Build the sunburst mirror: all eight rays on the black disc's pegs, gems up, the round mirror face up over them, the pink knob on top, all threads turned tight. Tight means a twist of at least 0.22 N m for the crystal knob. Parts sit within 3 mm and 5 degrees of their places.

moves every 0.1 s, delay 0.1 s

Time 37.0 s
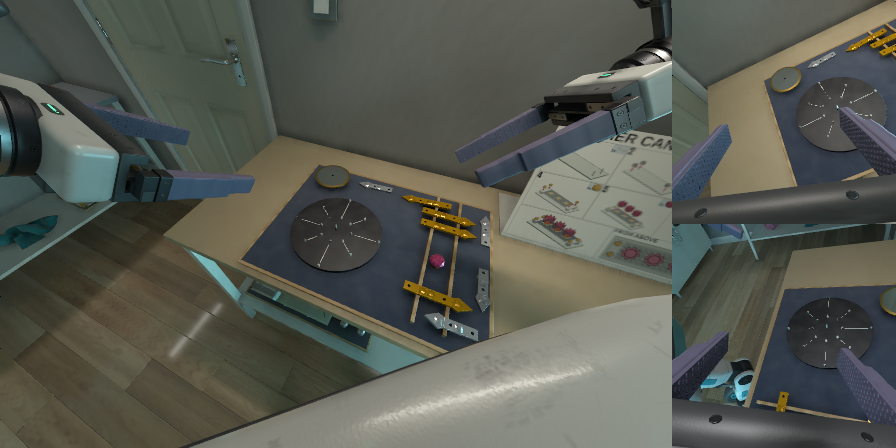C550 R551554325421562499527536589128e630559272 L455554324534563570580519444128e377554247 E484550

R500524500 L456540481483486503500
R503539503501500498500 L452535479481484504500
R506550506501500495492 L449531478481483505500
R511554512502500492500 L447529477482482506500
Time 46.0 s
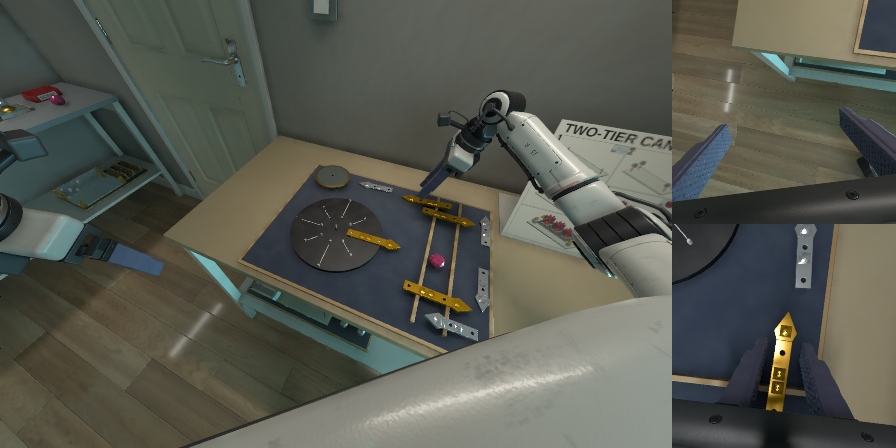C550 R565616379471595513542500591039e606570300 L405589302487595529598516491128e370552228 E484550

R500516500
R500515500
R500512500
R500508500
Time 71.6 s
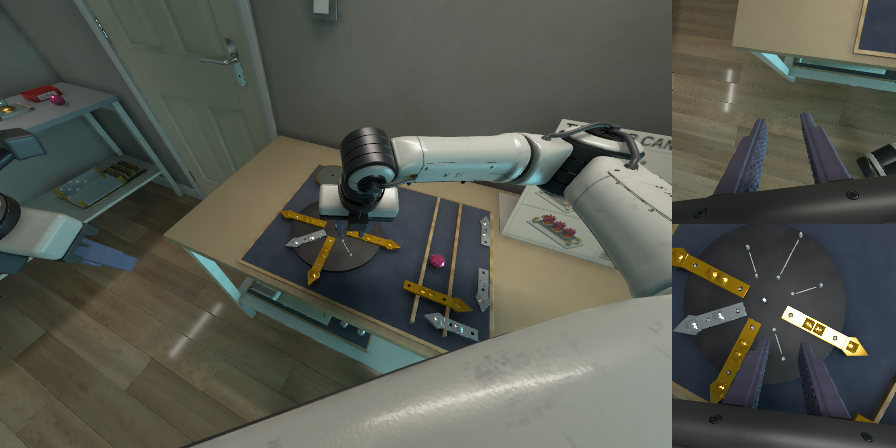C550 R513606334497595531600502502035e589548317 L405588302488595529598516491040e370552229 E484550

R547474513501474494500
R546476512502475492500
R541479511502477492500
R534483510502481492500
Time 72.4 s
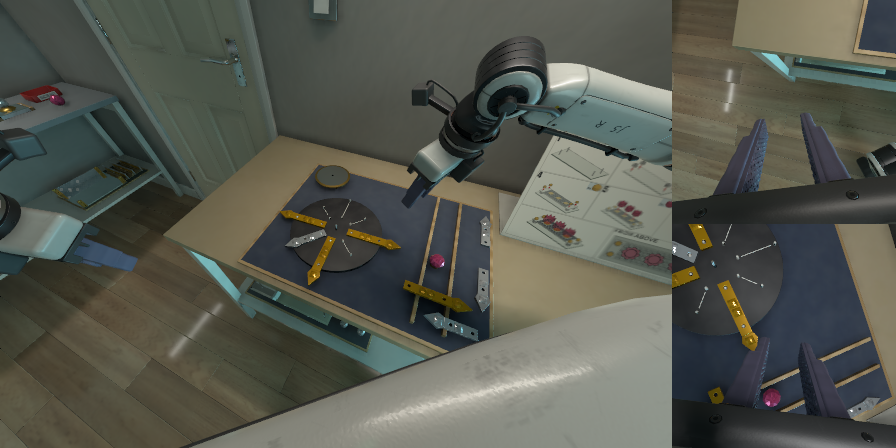C550 R544589343494595531580486559035e618538298 L405588302487595529598516491040e370552229 E484550

hold
hold
hold
hold
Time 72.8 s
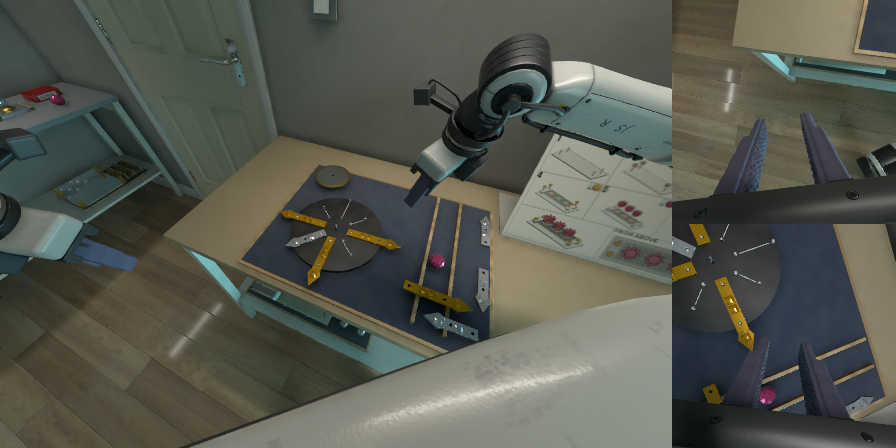C550 R545588343495595531578484560035e618538297 L405588302487595529598516491040e370552229 E484550

B500500495
B500500485
B500500475
L501500501 B500500465
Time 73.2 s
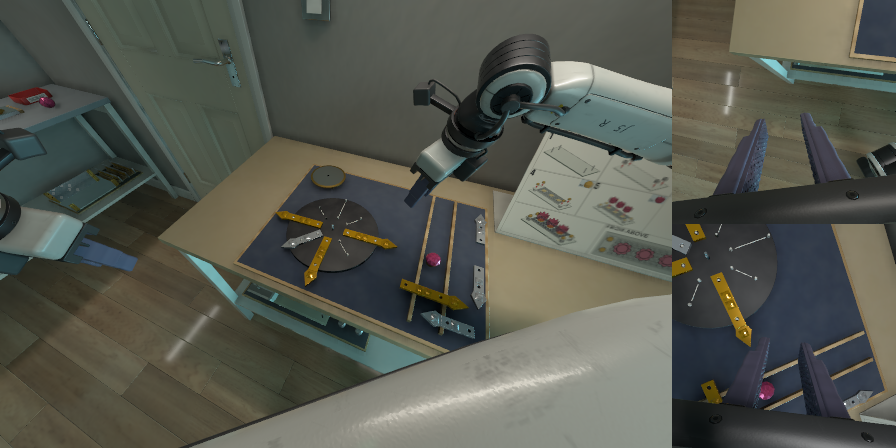C550 R545588343495595531578484560035e618538298 L405588302488595529598516491040e370552229 E484550

R501500500 B500500456
B500500448
B500500441
B500500435
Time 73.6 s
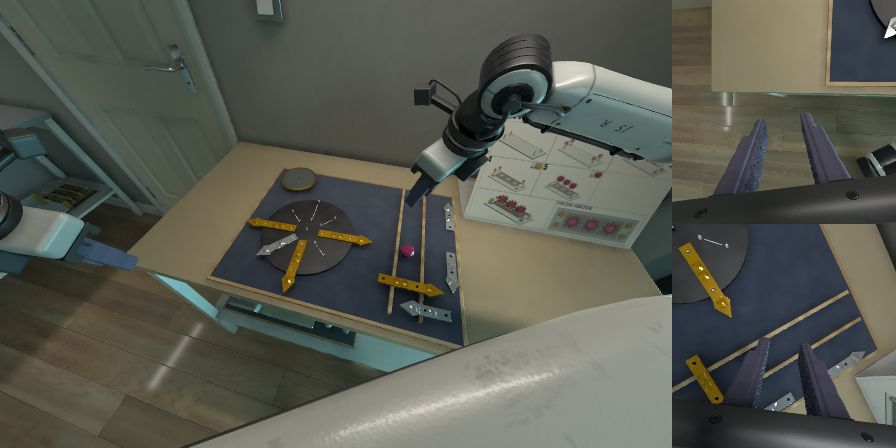C550 R546588343495595531578484560035e617538300 L406588303487595529598516491040e370552226 E484550

R501500499 L501500500 B500500430
B500500426
B500500423
L500500501 B500500422
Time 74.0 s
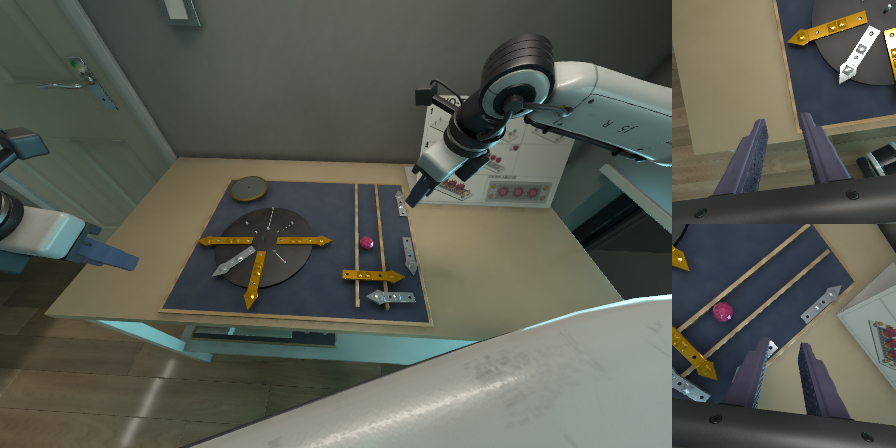C550 R546588343495595531578484560035e616538300 L406588303487595529598516491040e370552225 E484550

B500500423
B500500425
B500500428
B500500433
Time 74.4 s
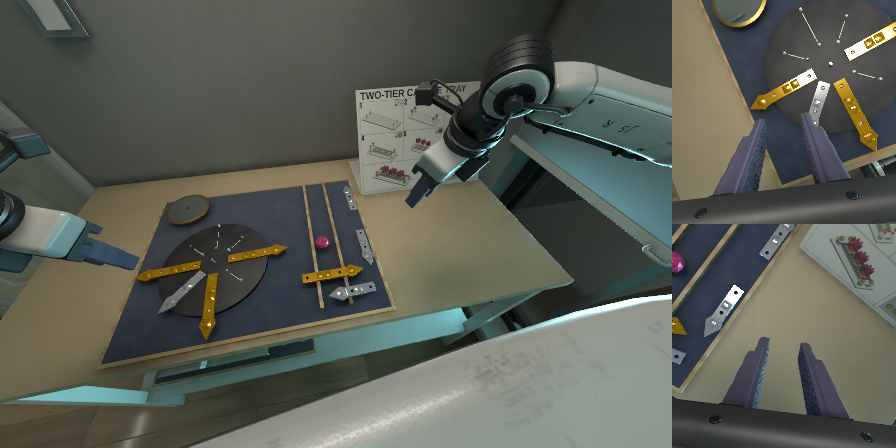C550 R546588343495595531578484560035e616538300 L406588303487595528598516491040e370552226 E484550

B500500439
B500500445
R499500500 L499500499 B500500452
B500500461
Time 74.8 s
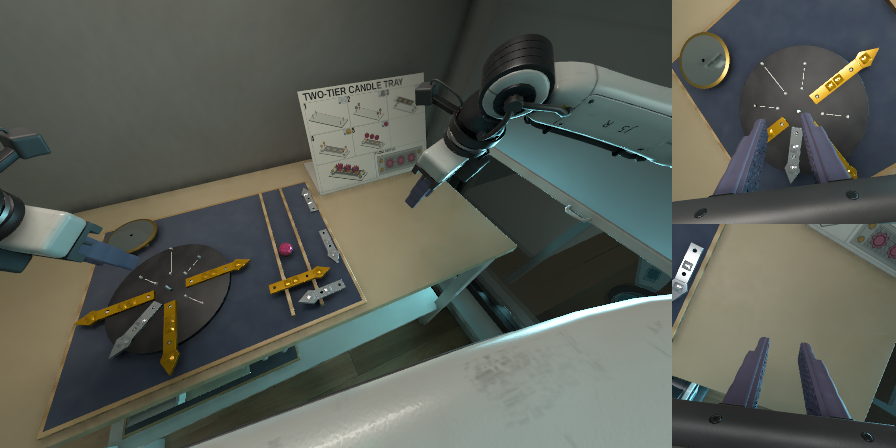C550 R546588343495595531578484560035e617538299 L406588303487595528598516491040e370552227 E484550

B500500471
B500500481
R499500501 L500500499 B500500491
L499500499
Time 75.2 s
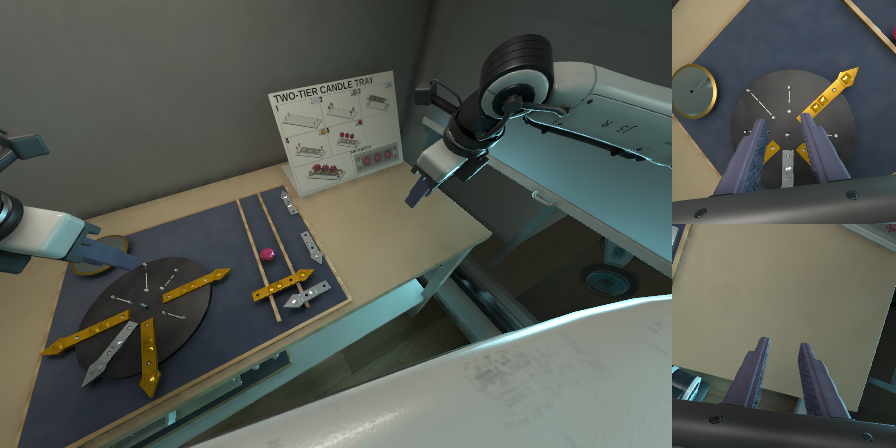C550 R546588343495595531578484560035e618538297 L406588303487595529598516491040e370552229 E484550

hold
hold
hold
E504500
E523500
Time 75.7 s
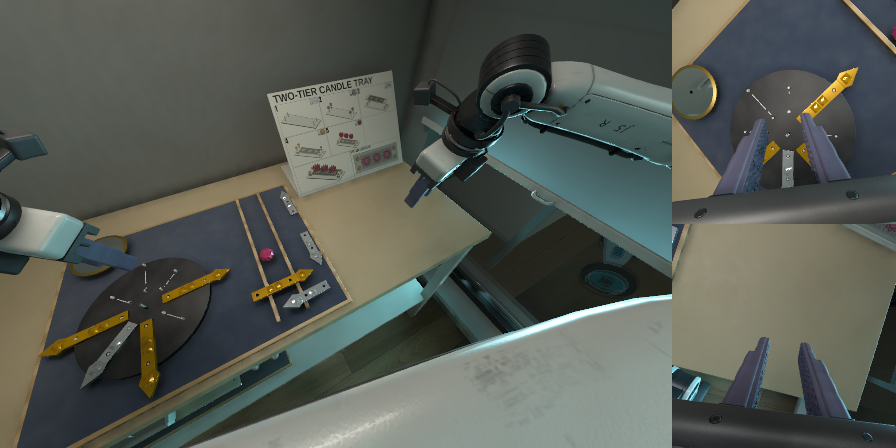C550 R545588343495595531578484560035e618538297 L405588303487595529598516491040e370552229 E484550

E554500
E586500
E608500
E613500
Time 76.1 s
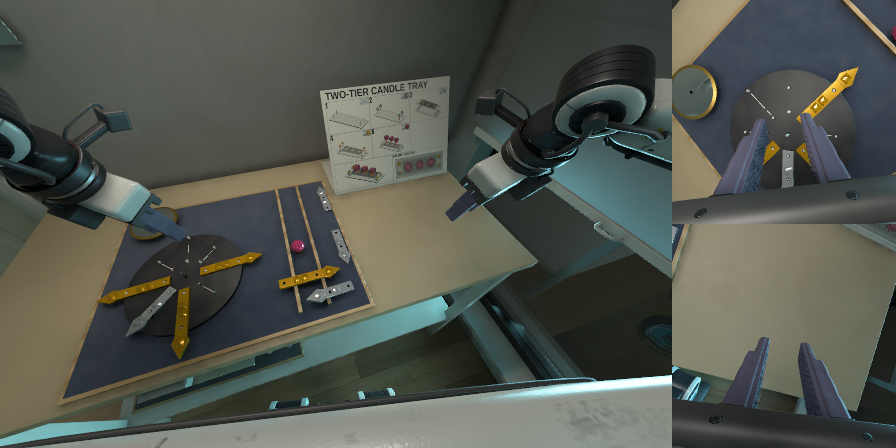C550 R571588329503595532591484539035e630538266 L425588324495595531593516467040e373552261 E498550

E599501
E569501
hold
hold
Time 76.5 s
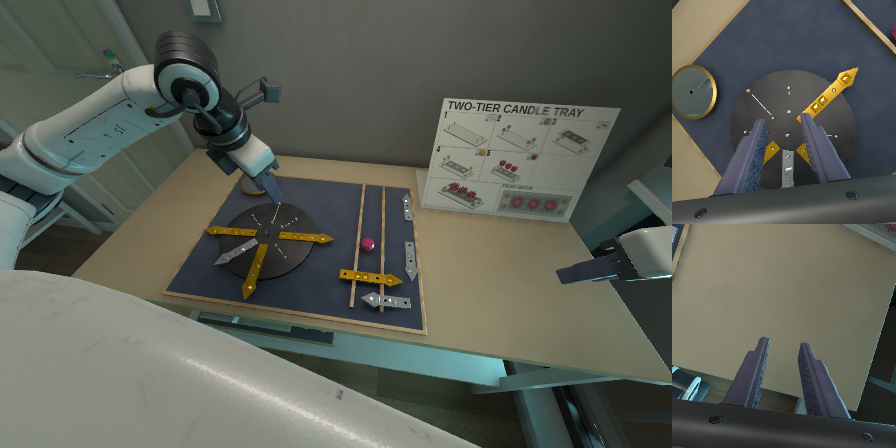C551 R603588293515595528599484500035e633538213 L467588347507595530573516433040e394552309 E521550

hold
hold
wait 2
L500502500
L503511499
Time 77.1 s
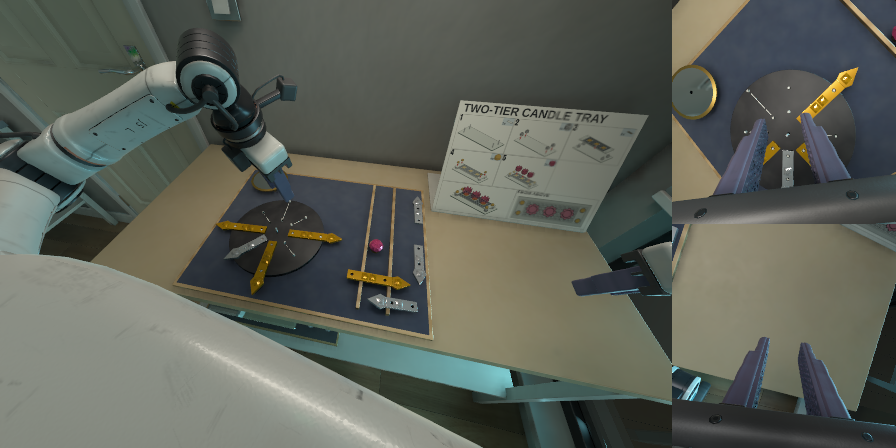C551 R605588290516595527599484497035e632538209 L471588348508595530570516431040e397552313 E523550

L509521497499498499500
L525525493498495496500
L542525490498493493500
L551521487498491493500
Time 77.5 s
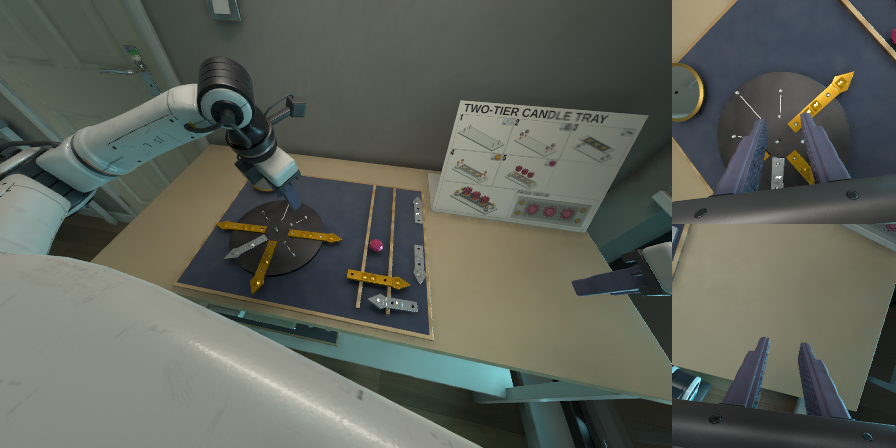C551 R605588290516595527599484497035e632538209 L476596346510595529573513433040e400556314 E523550

L554517485498490493500
L555514485498490494500
L555513486499490495500
L555512486499490495500e550508510
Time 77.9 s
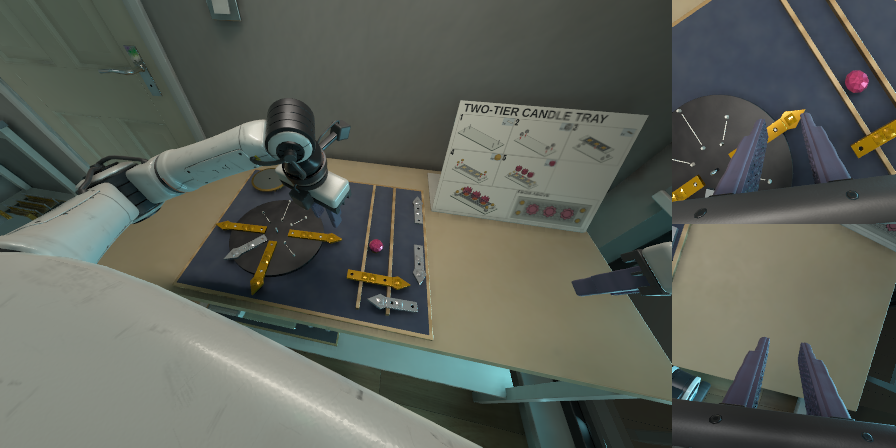C551 R605588290516595527599484497035e632538209 L500604340515595528583503445040e419566321 E523550

L554512485499490496500e549500509
L554511485500490497500e553495507
L554511486501490498500e556495502
L553510486501489499500e558495497
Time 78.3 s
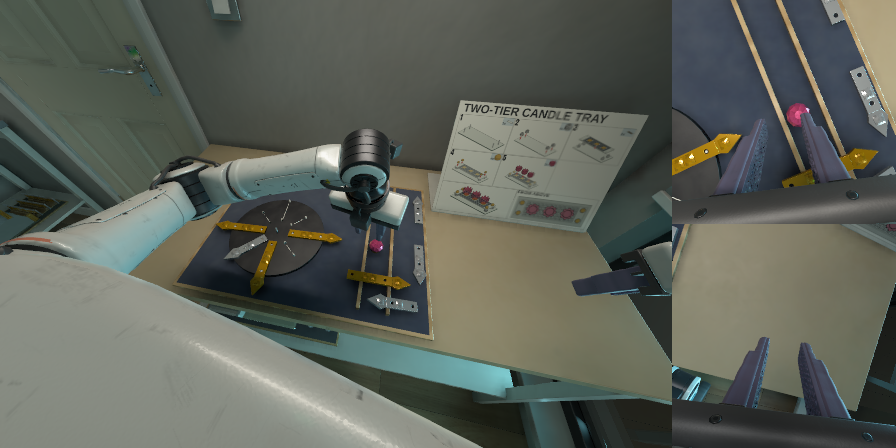C551 R605588290516595527599484497035e632538209 L524610333515594529591498459040e443567325 E523550

L552510486502489500500e557491494
L546509488502491500500e552491490
L538508490502492500500e543497486
L527508493502495500500
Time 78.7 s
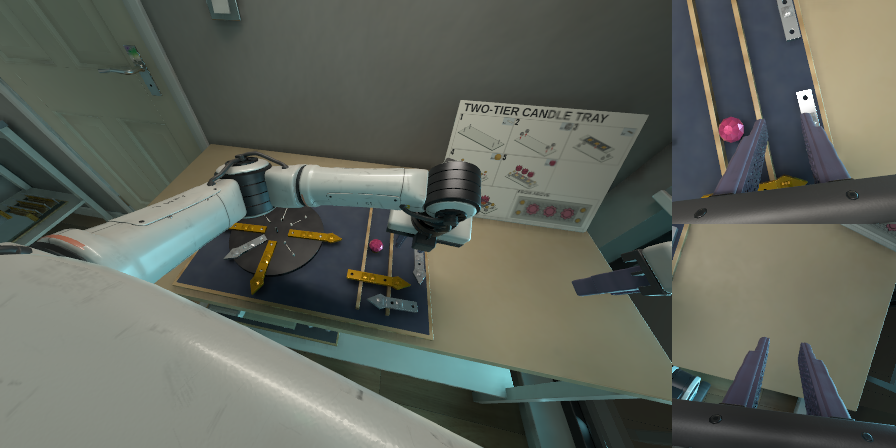C551 R605588290516595527599484497035e632538209 L547614328510594534596500474040e468563322 E523550

L516507496501497500500
L507504499
hold
hold
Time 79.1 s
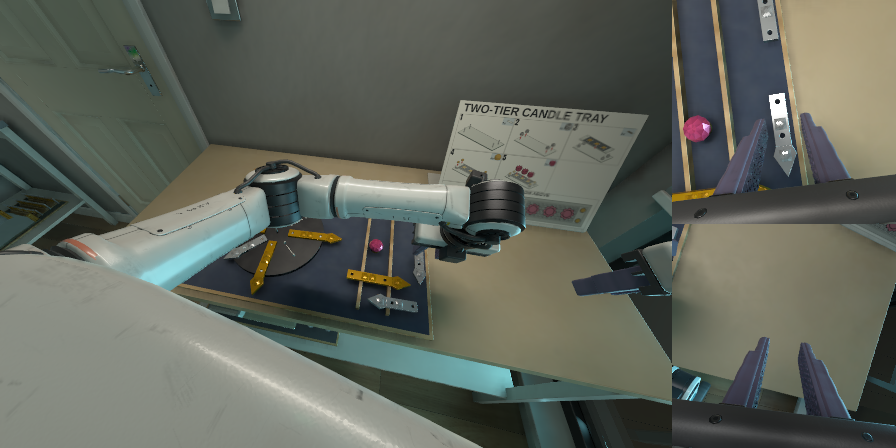C551 R605588290516595527599484497035e632538209 L555617325507593536598501480040e478564318 E523550

hold
hold
L497508502
L495515504500499500500
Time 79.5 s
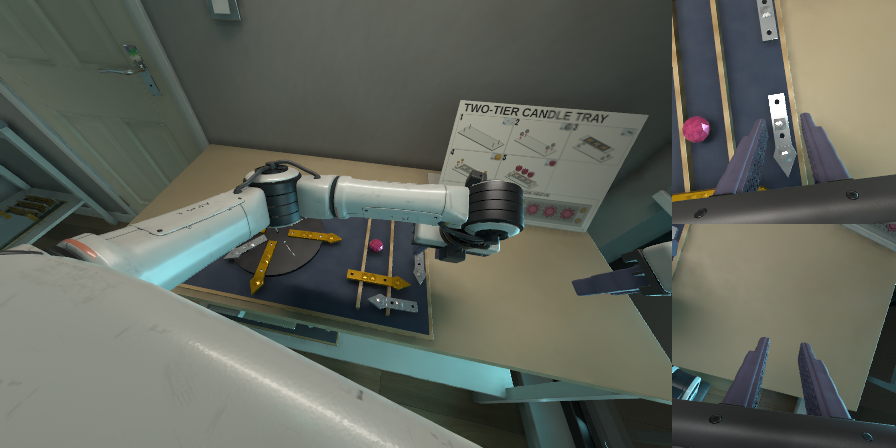C551 R605588290516595527599484497035e632538209 L555617325507593536598500479040e477564318 E523550

L497517503
L499515501
L500512500
L500509500
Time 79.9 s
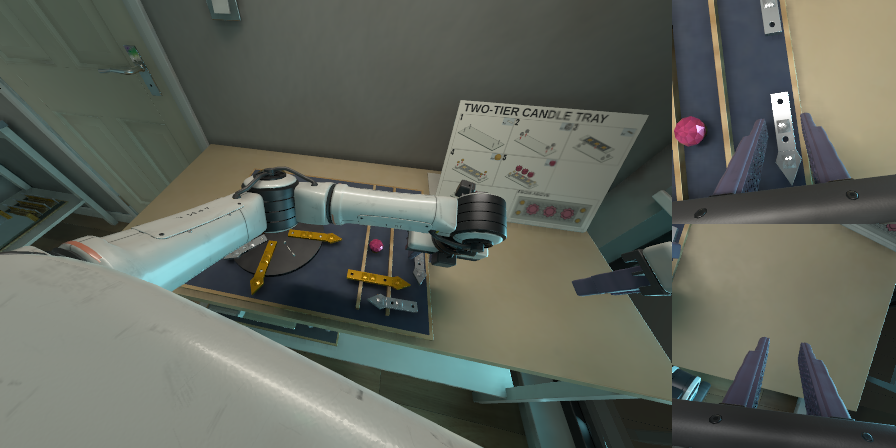C551 R605588290516595527599484497035e632538209 L554624327507593536598500480040e476567317 E523550

hold
L500501500
L500500500500500500469
hold
hold
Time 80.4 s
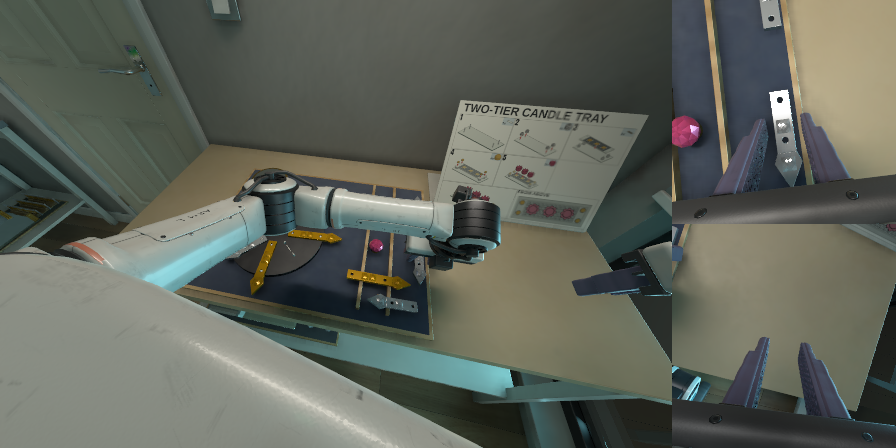C551 R605588290516595527599484497035e632538209 L554626327507593536598500480040e475568317 E523550

hold
hold
hold
L500498500
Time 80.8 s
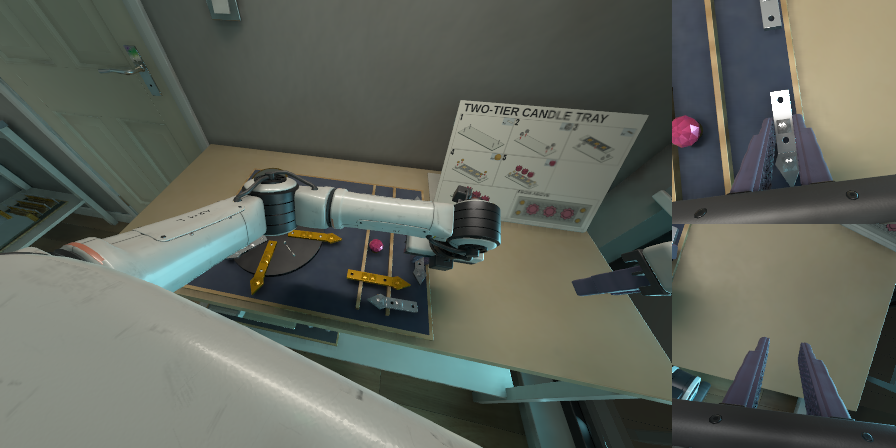C551 R605588290516595527599484497035e632538209 L554626327507593536598500480021e475568317 E523550

L498489500
L494480501500498500500
L479477502500494500500e487488511
L462477503500489500500e475477519
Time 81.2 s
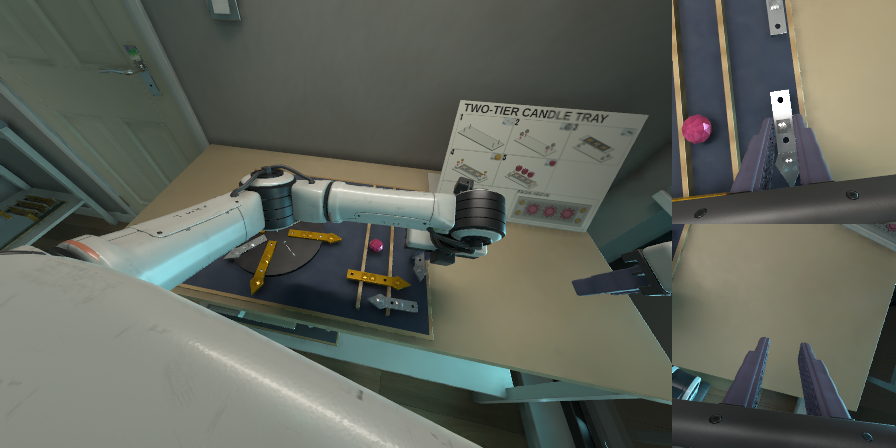C551 R605588290516595527599484497035e632538209 L551620327506593536598500483021e475566318 E523550

L451482504499486500500e468471521
L446489505499484501500e465469519
L444494505499483501500e462474515
L443496504499483501500e461477511
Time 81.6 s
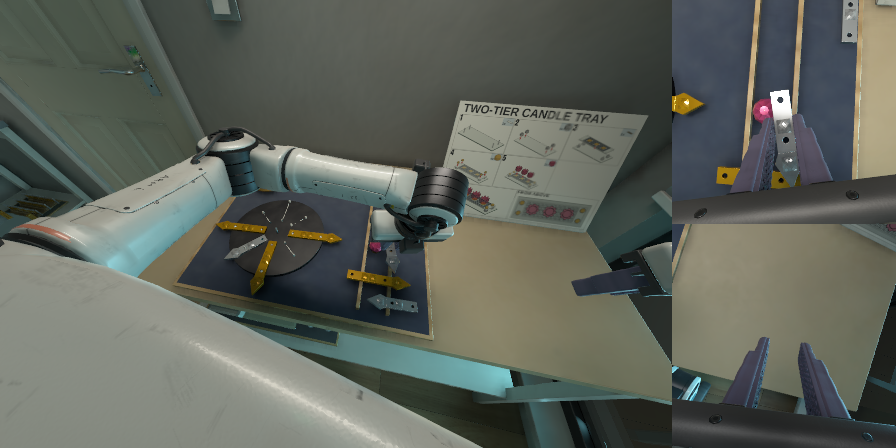C551 R605588290516595527599484497035e632538209 L530613329499593537600499504021e461555326 E523550

L442497504499483501500e460482507
L443498505500483501500e459483504
L443500505500483501500e459487500
L443501505499484501500e457494496
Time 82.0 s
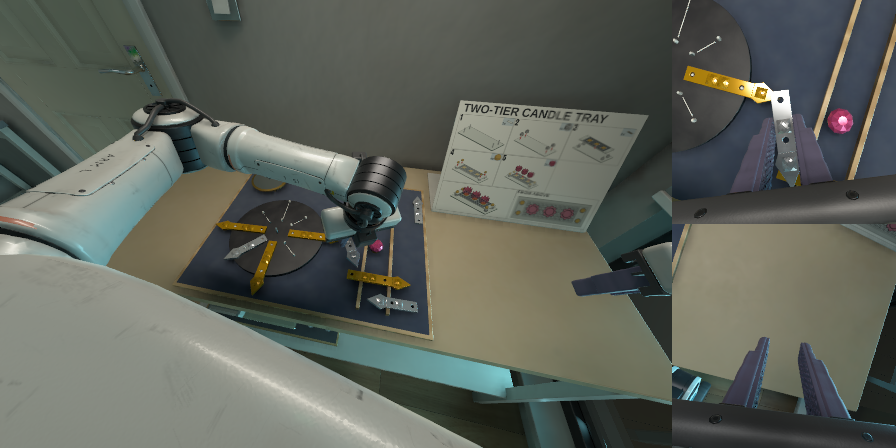C551 R605588290516595527599484497035e632538209 L505612331491593536596499529021e443546330 E523551

L444502504499484501500e455500493
L446503504500484501500e457501490
L453505504500486501500e462499489
L463507503500489501500
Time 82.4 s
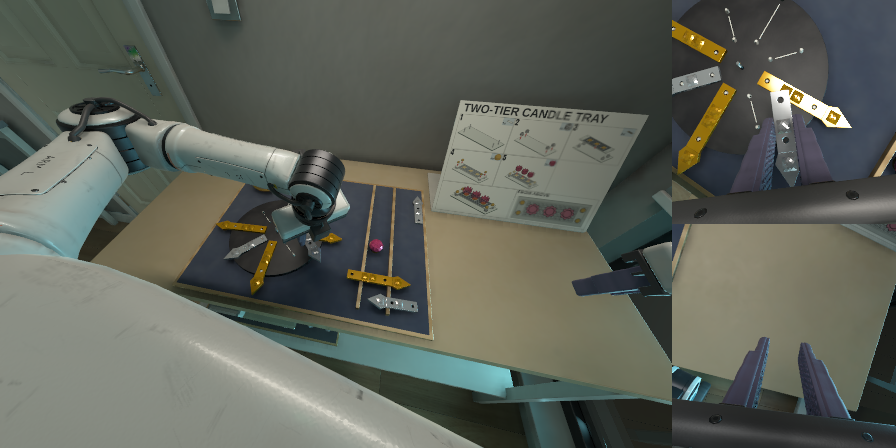C551 R605588290516595527599484497035e632538209 L481613332482593532586499551021e422545327 E523550

L477509502500493501500
L488511501
L495507500500499500500
L499502500
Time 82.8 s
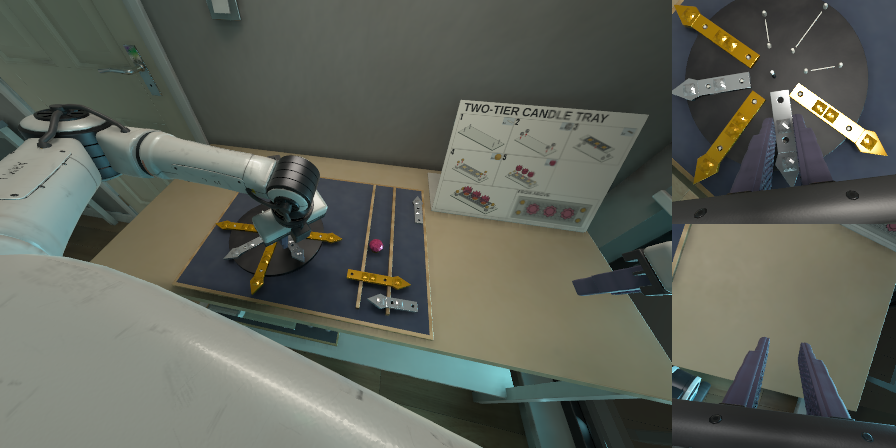C551 R605588290516595527599484497035e632538209 L472617333478593530581500558021e413546323 E523550

hold
hold
hold
L501505497500499500500
L501510494500498500500
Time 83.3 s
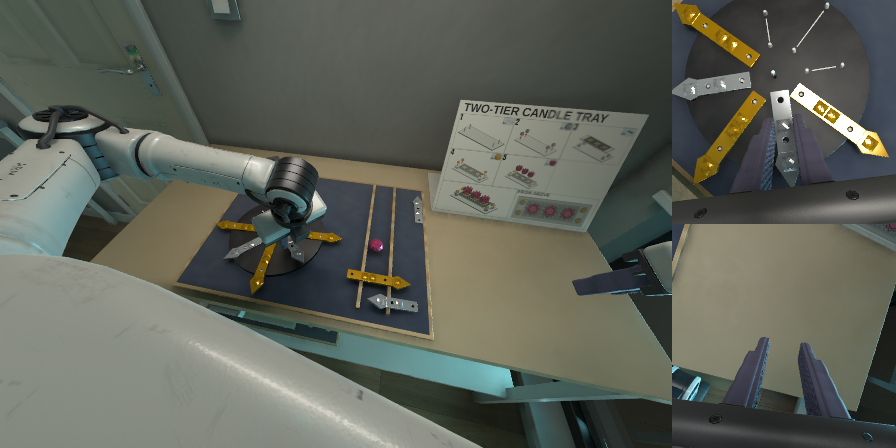C551 R605588290516595527599484497035e632538209 L472617333479593530581500559021e412546323 E523550

L500511495
L500509498
L500507500
L500506500
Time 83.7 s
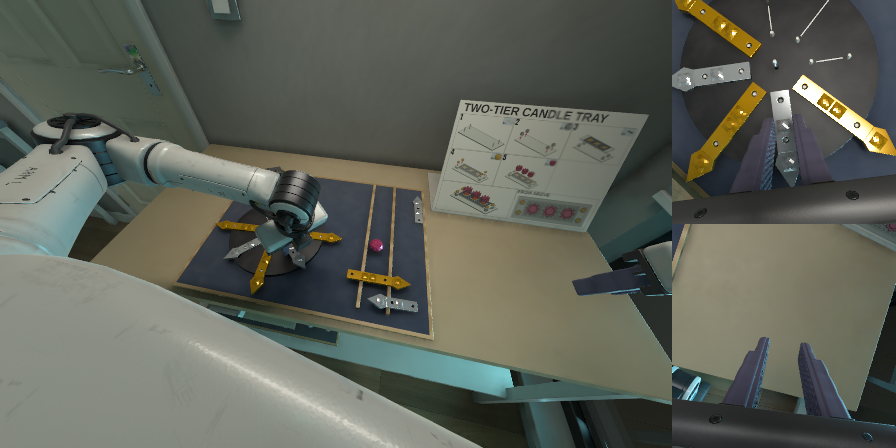C551 R605588290516595527599484497035e632538209 L472622331478593529580500560021e413548323 E523550

L500504500
L500503500
hold
hold
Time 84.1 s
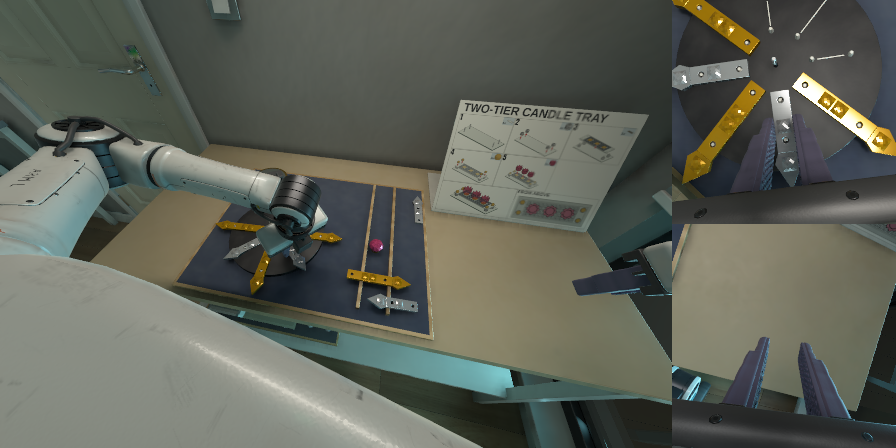C551 R605588290516595527599484497035e632538209 L472623331478593529580500560021e413549323 E523550

hold
L500500500500500500514
hold
hold
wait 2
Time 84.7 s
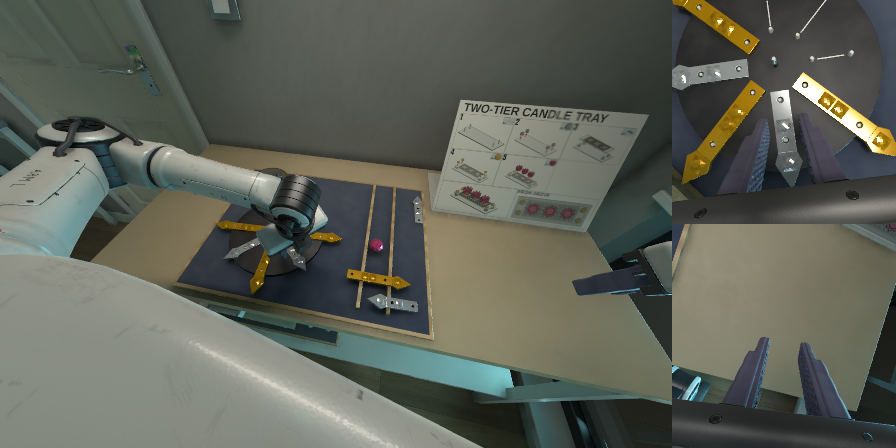C551 R605588290516595527599484497035e632538209 L472623331478593529580500560035e413549323 E523550

hold
L502494501
L507484502500502499500
L521479508499506495500
L540480515498512491500
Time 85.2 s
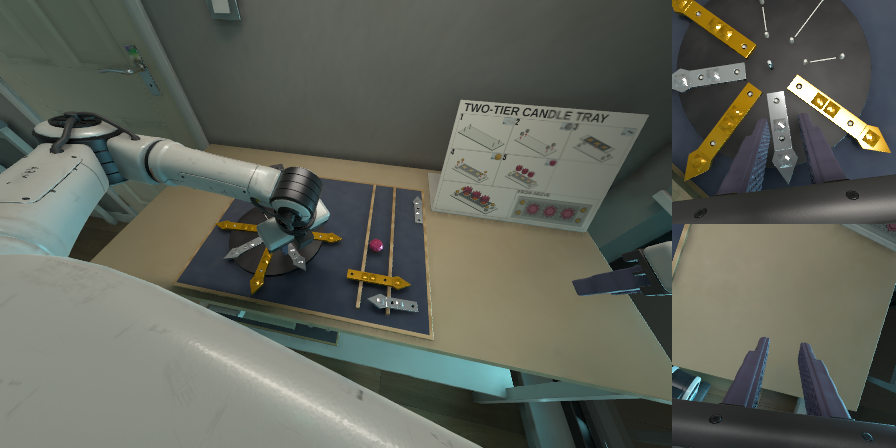C551 R605588290516595527599484497035e632538209 L473620332479593530581499559035e414548324 E523550

L553485519498516490500
L559490521499517491500e524495509
L560494522500518492503e528495509
L560496522501517494500
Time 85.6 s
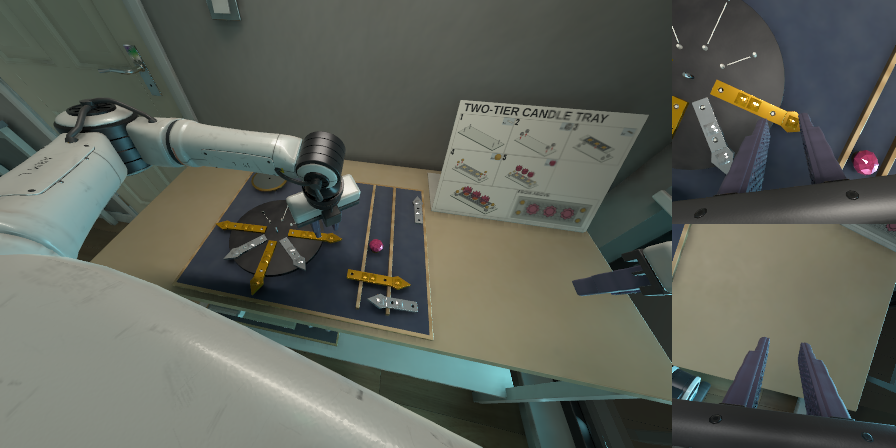C551 R605588290516595527599484497035e632538209 L498613341500596529592488537035e421545327 E523550

L559498521502516496500
L559499521503516497500
L559500521504516499500
L558500521505515502500
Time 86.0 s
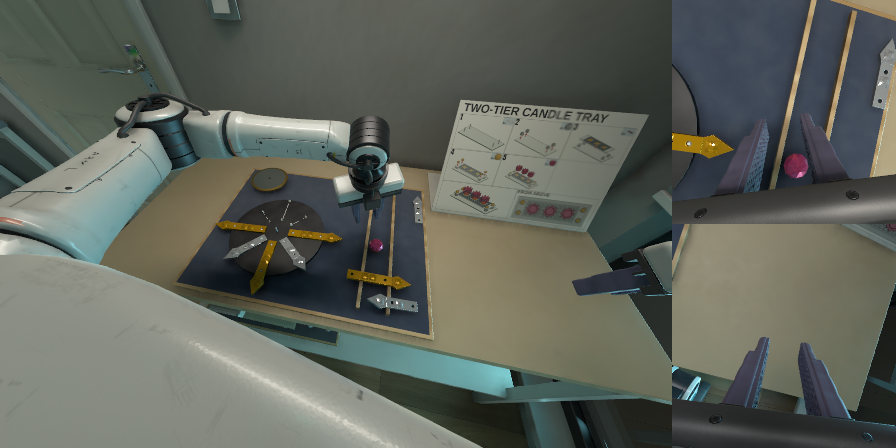C551 R605588290516595527599484497035e632538209 L524612350512595530598483513038e438545330 E523550

L557501521505515504500
L556503521506514506500
L553504520506513507500
L547505517505511507500
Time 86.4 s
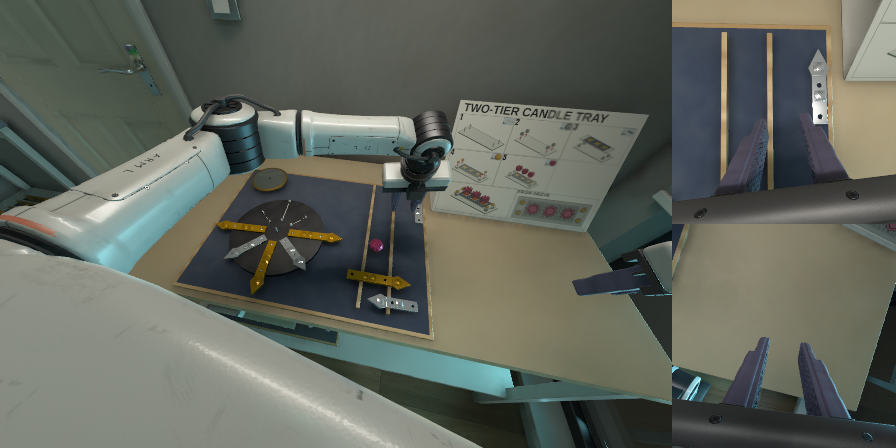C551 R605588290516595527599484497035e632538209 L549613359512594533599491491038e464545327 E523550

L535508513504508506500
L520511508503505504500
L509510504502502502500
hold
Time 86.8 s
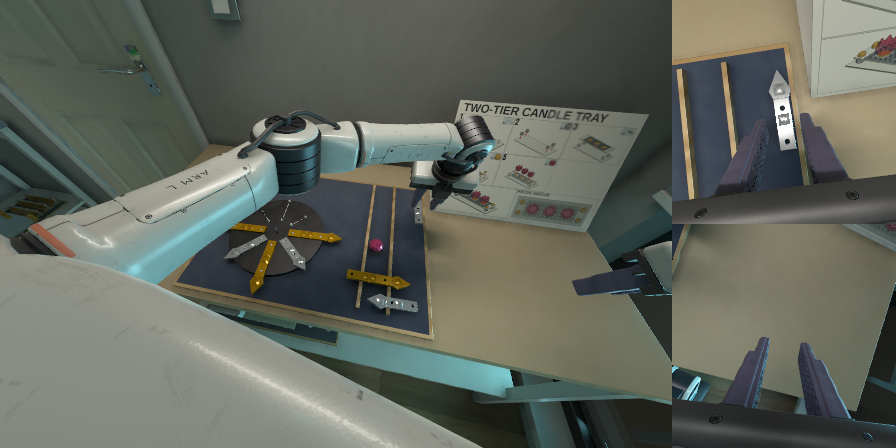C551 R605588290516595527599484497035e632538209 L562616364508593535598499480038e485546318 E523550

hold
hold
L500505509
L501509516500499500500
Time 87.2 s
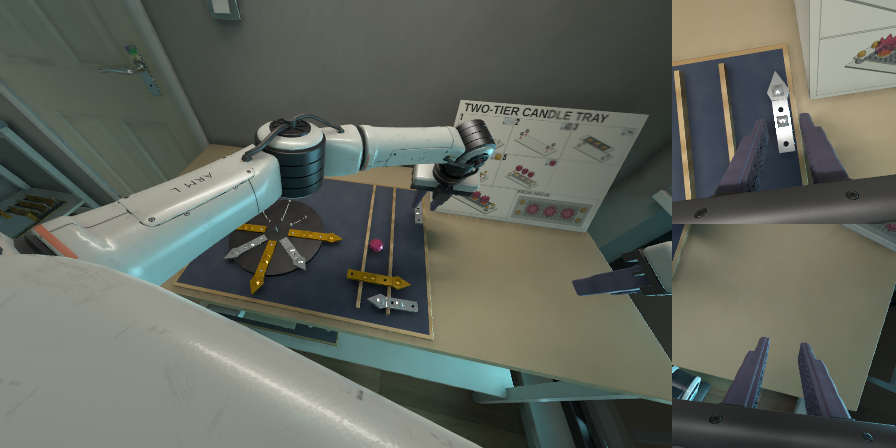C551 R605588290516595527599484497035e632538209 L563617365507593536598500480038e487546317 E523550

L501512510
L501512503
L500511501
L500511500
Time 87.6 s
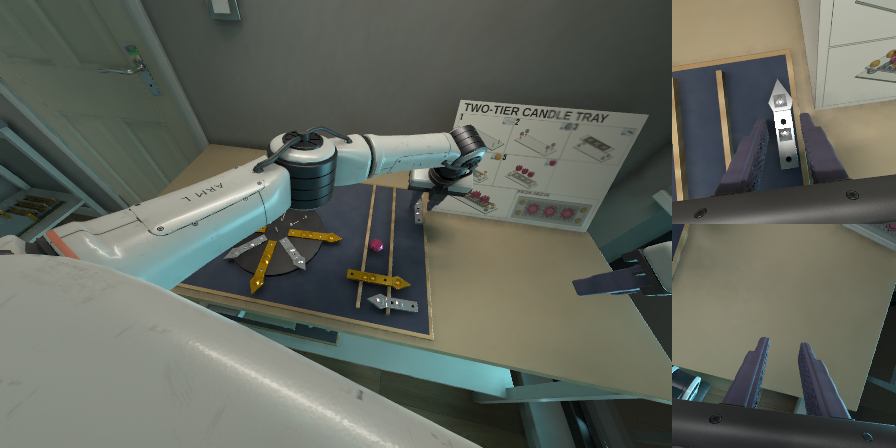C551 R605588290516595527599484497035e632538209 L563622369507593536598500481038e490549314 E523550

L500509500
L500506500501500500471
L500503500
hold
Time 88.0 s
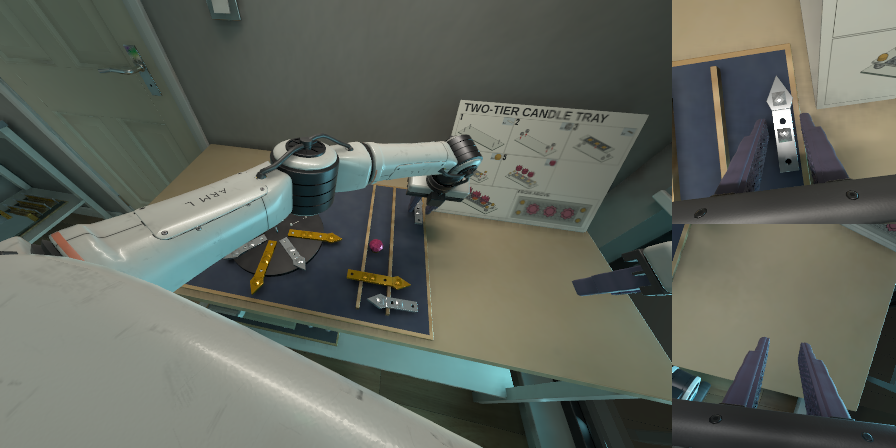C551 R605588290516595527599484497035e632538209 L563626369507593537598500481038e491551313 E523550

hold
hold
hold
L500498500
L497489500
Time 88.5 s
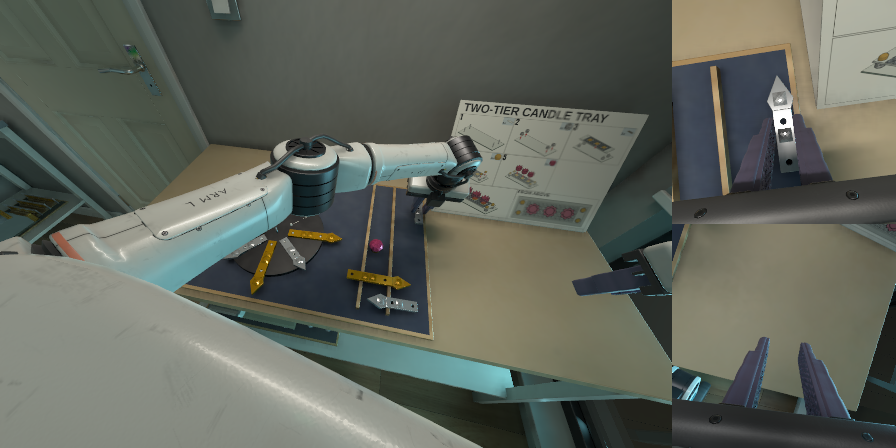C551 R605588290516595527599484497035e632538209 L563626369507593537598500481021e491551313 E523550

L493480500500501500500
L481478499499505500500
L469481496499508500500
L459484495499510500500
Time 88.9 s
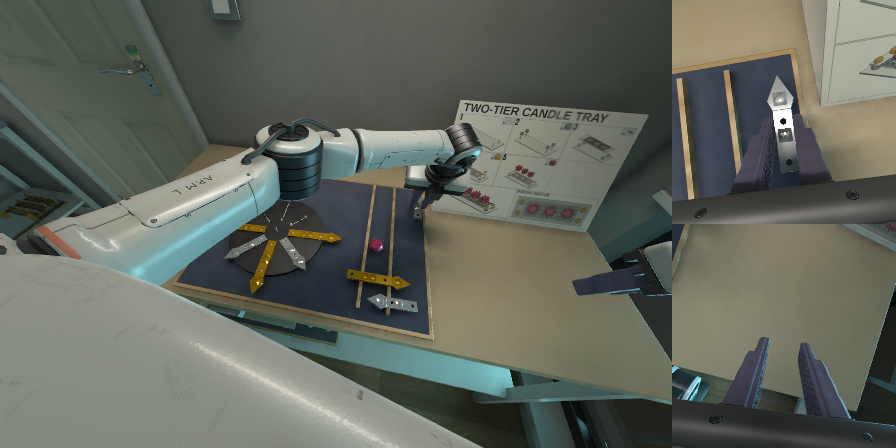C551 R605588290516595527599484497035e632538209 L561620368508593537598500479021e483547319 E523550

L451488494499512500500
L446491494499513500500
L444495494499514500500
L444497494499514501500
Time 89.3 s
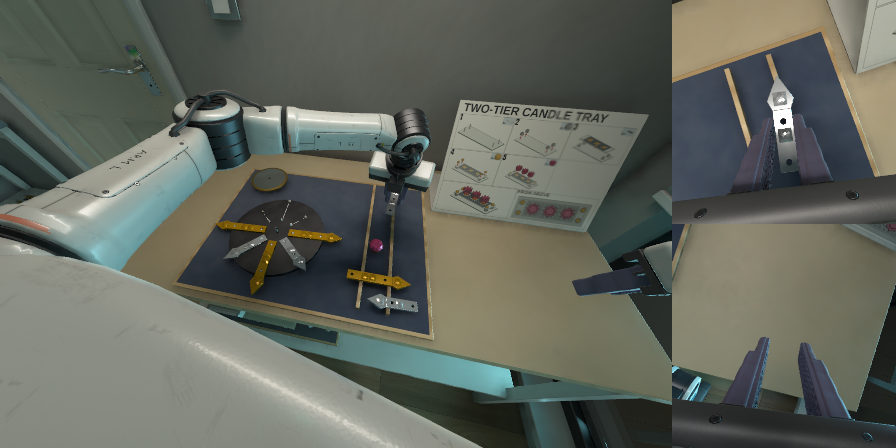C551 R605588290516595527599484497035e632538209 L538613366515592535592500461021e454544329 E523550

L443498493499514501500e435492496
L443498493499514501500e436494490
L443499494500515500500e438497484
L444502494499515500500
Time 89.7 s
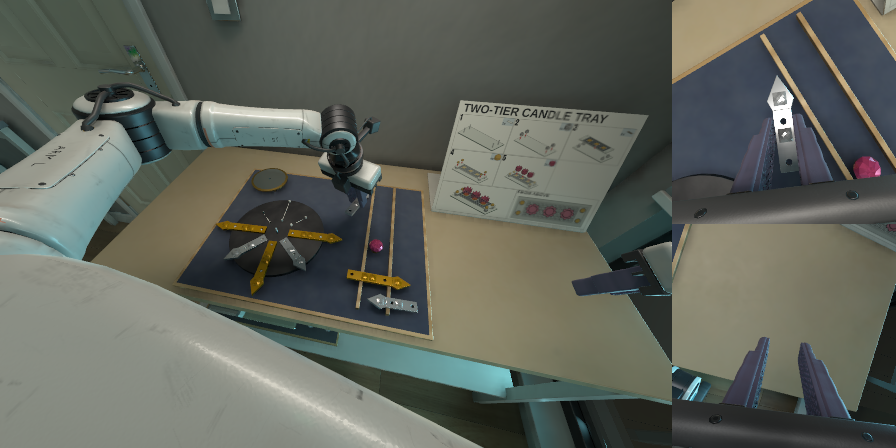C551 R605588290516595527599484497035e632538209 L513612363522593531581500442021e425542328 E523550

L444502494499514501500
L447503494500513501500
L454505494500511500500
L466508496499509500500
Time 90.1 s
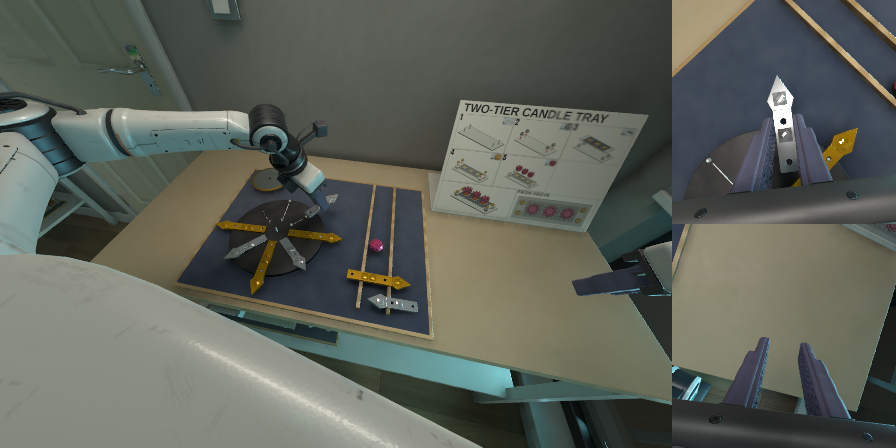C551 R605588290516595527599484497035e632538209 L489612360528593525567500425021e400541317 E523550

L479511498499505501500
L490510499500502501500
hold
hold
